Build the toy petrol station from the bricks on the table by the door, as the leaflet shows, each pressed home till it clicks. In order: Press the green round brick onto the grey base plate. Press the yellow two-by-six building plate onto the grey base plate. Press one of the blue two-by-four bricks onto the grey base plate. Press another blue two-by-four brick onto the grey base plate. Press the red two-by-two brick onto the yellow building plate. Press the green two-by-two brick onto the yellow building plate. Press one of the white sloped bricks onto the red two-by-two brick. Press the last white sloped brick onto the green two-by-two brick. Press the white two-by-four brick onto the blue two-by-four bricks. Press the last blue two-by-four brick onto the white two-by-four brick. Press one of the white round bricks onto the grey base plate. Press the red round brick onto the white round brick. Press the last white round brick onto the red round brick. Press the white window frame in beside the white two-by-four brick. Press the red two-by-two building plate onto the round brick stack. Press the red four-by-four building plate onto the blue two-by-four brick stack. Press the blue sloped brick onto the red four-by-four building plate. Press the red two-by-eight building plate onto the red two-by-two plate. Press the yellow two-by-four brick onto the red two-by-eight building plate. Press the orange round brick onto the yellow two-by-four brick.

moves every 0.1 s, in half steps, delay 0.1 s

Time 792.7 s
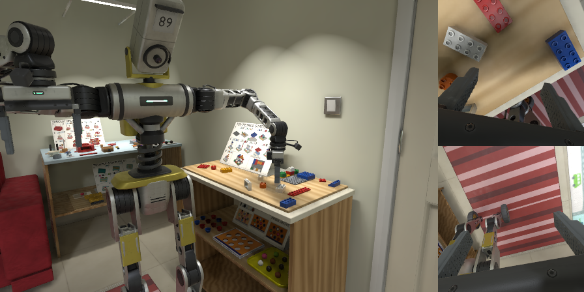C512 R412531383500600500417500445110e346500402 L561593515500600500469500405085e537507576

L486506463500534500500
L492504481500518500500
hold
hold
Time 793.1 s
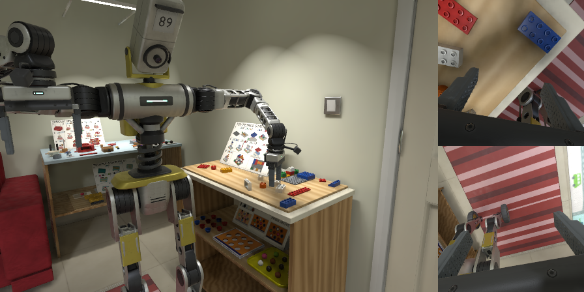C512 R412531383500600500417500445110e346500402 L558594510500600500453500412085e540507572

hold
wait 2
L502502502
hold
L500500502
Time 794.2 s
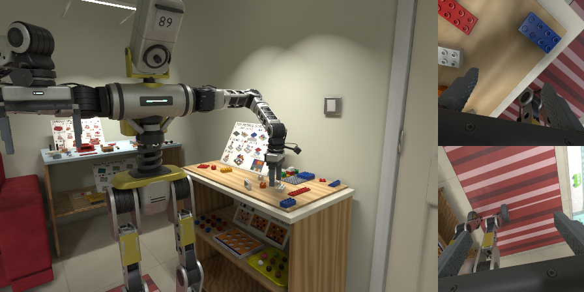C512 R412531383500600500417500445110e346500403 L559594510500600500454500411085e540507573

B478500505
B469500506
B462500507
B455500509
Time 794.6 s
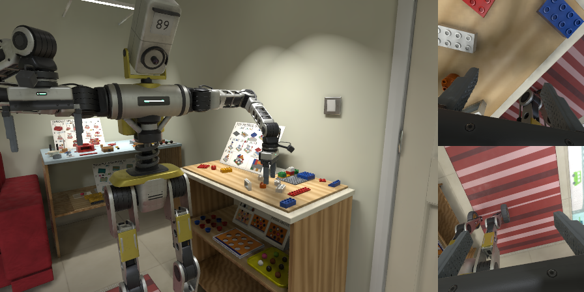C512 R407531393500600500418500443110e341500411 L552594523500600500455500411085e532507585

B448499511
B442499512
B437499513
B433499514
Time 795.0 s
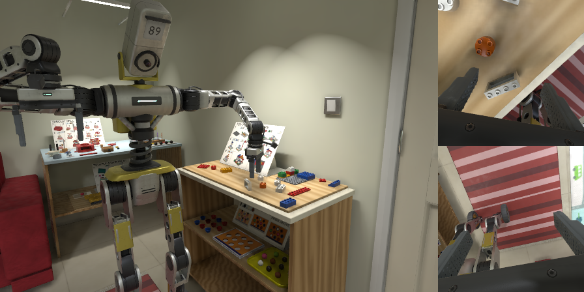C512 R397531412500600500420500441110e331500428 L537594547500600500459500409085e515507608

B431499514
B429499514
B429499514
B430499515
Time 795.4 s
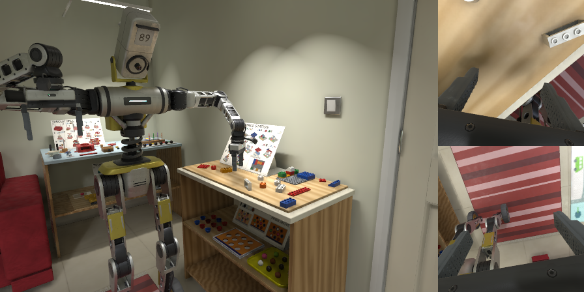C512 R385531432500600500422500438110e320500443 L520594572500600500462500408085e499507629

B432499514
B434499514
B438500513
B443500512
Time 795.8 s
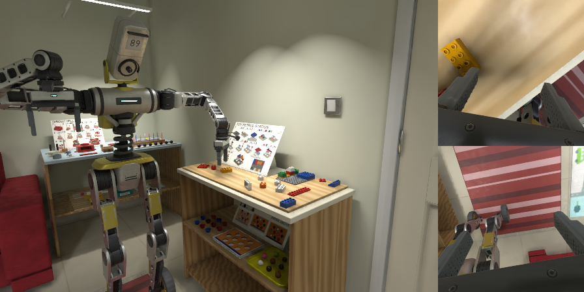C512 R370531457500600500425500434110e303500467 L498594603500600500466500406085e471507662

B449500510
B456499509
B464499507
B472500506
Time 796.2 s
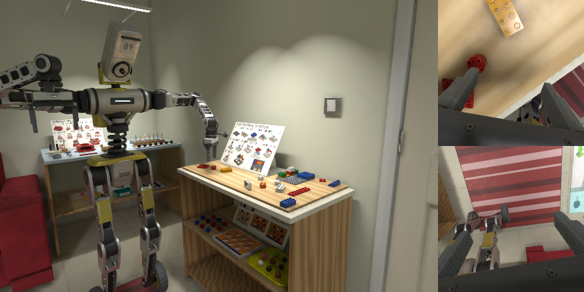C512 R360531471500600500427500432110e293500479 L485594621500600500469500405085e456507679

B480500504
B489500502
hold
hold
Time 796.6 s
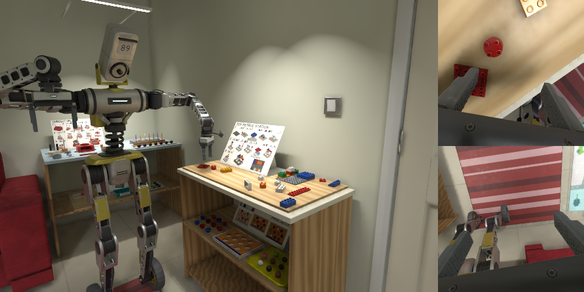C512 R357531475500600500427500431110e290500483 L481594626500600500470500405085e452507684

hold
hold
hold
L516500500500510500500
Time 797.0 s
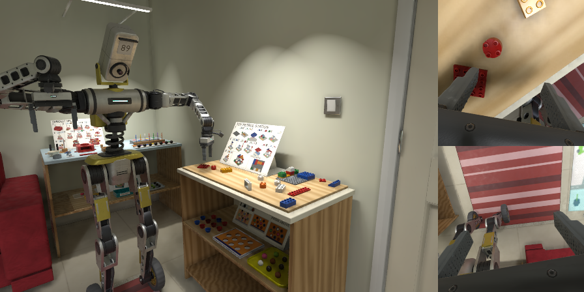C512 R358531475500600500427500431110e290500483 L481594626500600500470500405085e452507684

L534502502500520500500
L555510502500530500500
L563520503500538500500
L549528502500534500500
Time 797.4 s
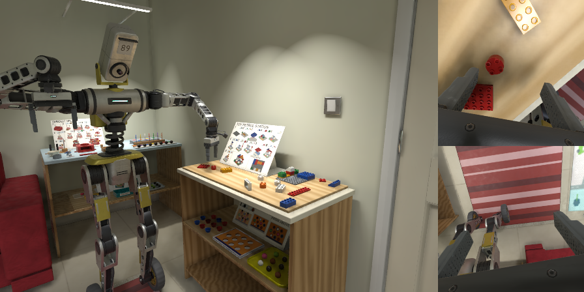C512 R358531475500600500427500431110e290500483 L491596626500600500451500413085e456508680

L525530503500524500500
L508518501500514500500
hold
L500500500
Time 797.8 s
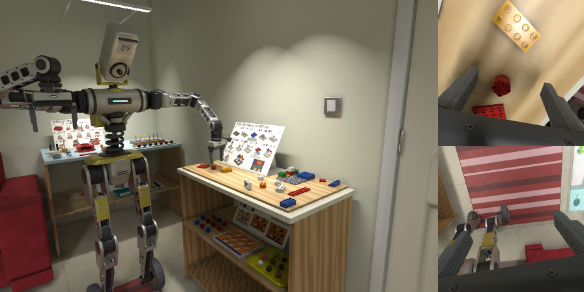C512 R358531475500600500427500431110e290500483 L494600626500600500440500420085e459508677

hold
B501500501
B505500507
B509500514
B510500515
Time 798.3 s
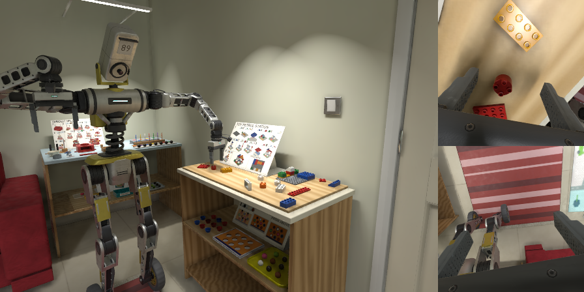C512 R360531474500600500428500431110e291500482 L495600627500600500442500419085e459508677

hold
hold
hold
hold
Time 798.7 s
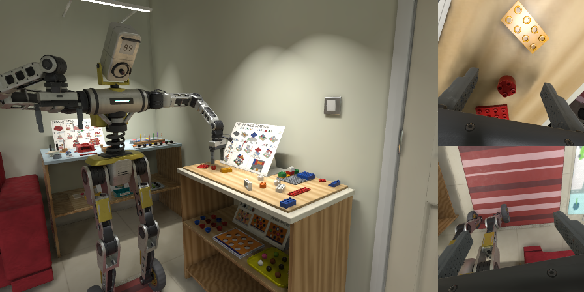C512 R364531473500600500430500429110e296500478 L495600628500600500443500418085e458508678

hold
hold
hold
L500480500500506498500
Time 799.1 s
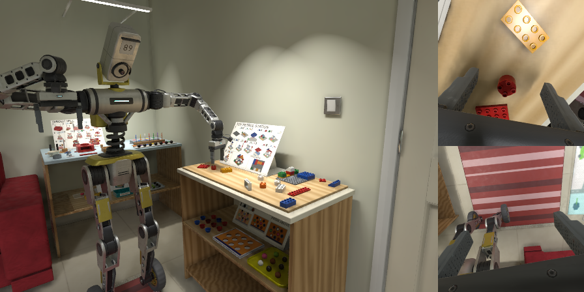C512 R364531473500600500430500429110e296500478 L495600628500600500443500418085e458508678

L500456502498514498500
L501428506496522497500
L501410512495528495500
L501400528495534495500
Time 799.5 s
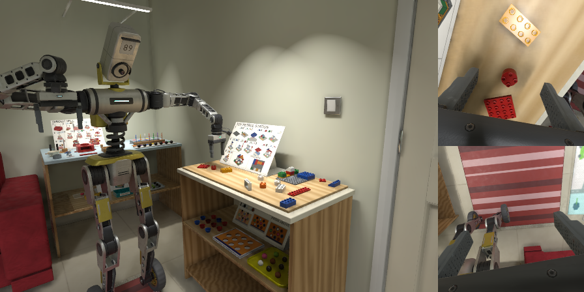C512 R364531473500600500430500429110e296500478 L496586630503600497432500427085e451507684

L499398544496536497500e436502540
L499406563496538497500e432506538
L499418579493538495500e431506532
L497436595494536497500e431504528
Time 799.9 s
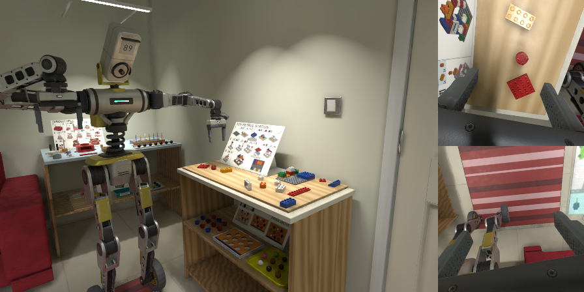C512 R364531473500600500430500429110e296500478 L496566642505600492414500448085e437507692

L497454605494536497500e430508524
L497472611492538497500
L498486615492538497500
L496500615494538499500
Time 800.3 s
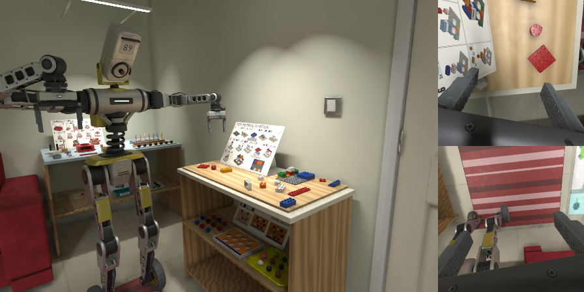C512 R364531473500600500430500429110e296500478 L495559665504599485404500473085e424509696

L495512613494538499500
L495528609494538499500
L496546603492536499500e504520498
L498570585492536499500
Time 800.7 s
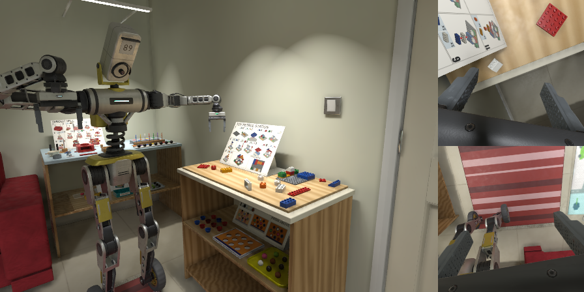C512 R364531473500600500430500429110e296499478 L494564689500598478400500500085e422511696

L503588562494538499500
L511600521494538501500
L518604484494538501500
L520590467496532500500
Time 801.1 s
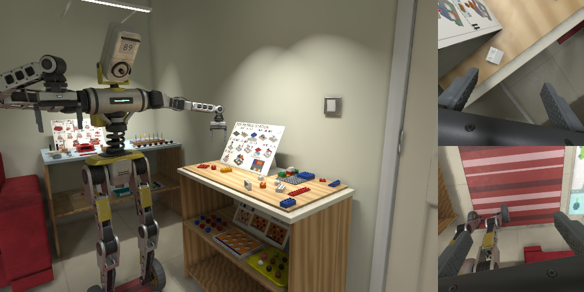C512 R364531473500600500430500429110e296499479 L496585695492596473404500527085e431517693

L515568470498524500500
L508544481498514500500
L503526494500506500500
L502512498
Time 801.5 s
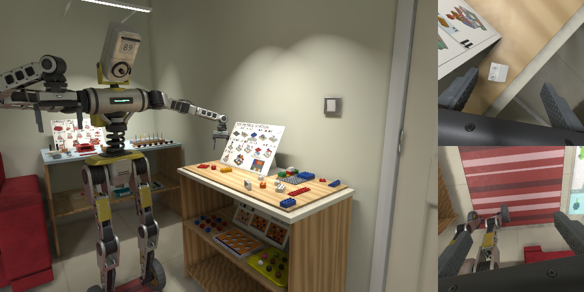C512 R364531473500600500430500429110e296499479 L498596690488596473408500539085e438520691

hold
hold
hold
L502500498500486500462
L505500495500472500500
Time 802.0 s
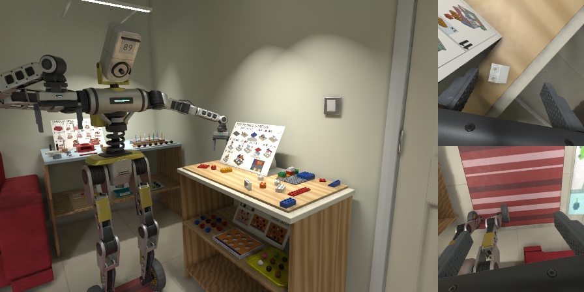C512 R364531473500600500430500429110e296499479 L498596690489596473407500538085e437520691

L507502491500454500500
L511506489500442500500
L509510493500432500500
L509514495500426500500
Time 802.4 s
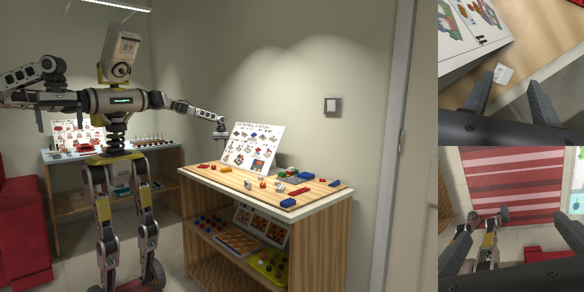C512 R364531473500600500430500429110e296499479 L500597688499596471400500503047e432521692

L508516497500422500500e465508510
L508516499500422500500e465508508
L506516501500424500500
L506516501500424500500
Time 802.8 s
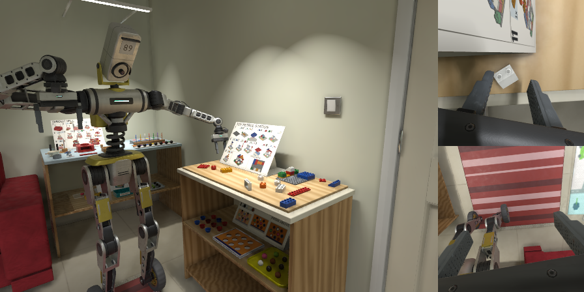C512 R364531473500600500430500429110e296500478 L501600688515596475414500448047e426522694

L504516502500428500500
L502514504500434500500
L502510504500448500500
L500510502498464500500
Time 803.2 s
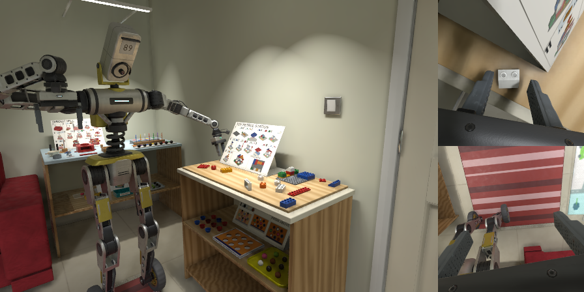C512 R364531473500600500430500429110e296500478 L502603688525596486450500413047e423519695

L500524500498480500500
L500538502
L502530500
L500516500502502500460
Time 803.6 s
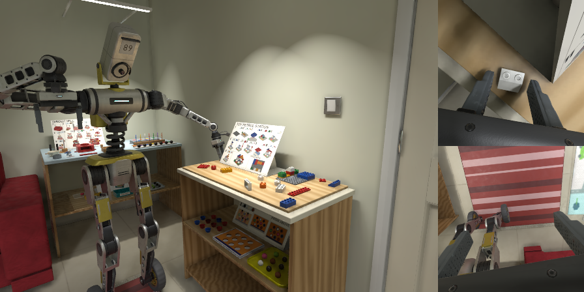C512 R364531473500600500430500429110e296500478 L502609689527596488461499408047e425521695

L500504500502500500460
L500502500500500500469
L500500500
L498496500
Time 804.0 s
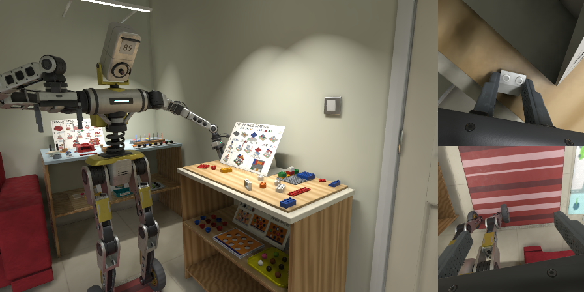C512 R364531473500600500430500429110e296500478 L502610688527596489461500408031e425521694

L498480496500506502500
L493462489502512504500
L476450467503524506500e479476509
L459448442505538509500e475470509
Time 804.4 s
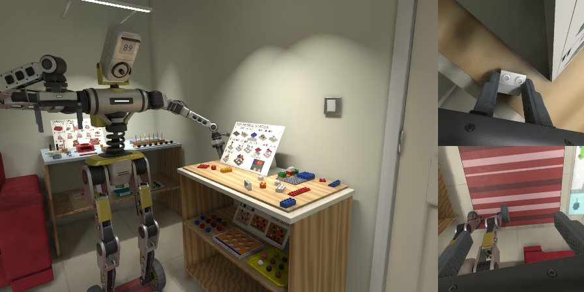C512 R364531473500600500430500429110e296500478 L501605687524596488455500411031e423518696

L448456420507546511500e487468506
L450466401510550513500e500466504
L467476391509550511500e530476496
L493484388509550511500e563488486
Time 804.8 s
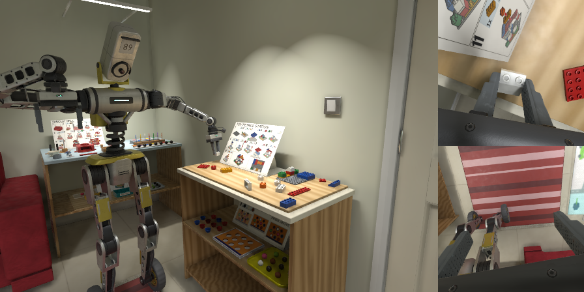C512 R364531473500600500430500429110e296500478 L491596669513598488428501431031e423511696

L530488398511550509500e597490472
L560496410513550508500e620498455
L578498426513548507500
L579498440511544505500
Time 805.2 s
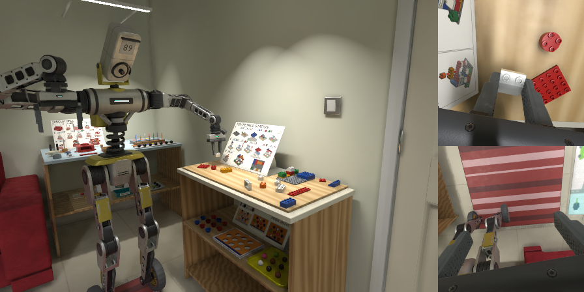C512 R364531473500600500430500429110e296500478 L498594648502600494408500462031e446510688

L565498458508534503500
L547498472506522501500
L525500487504512500500
hold
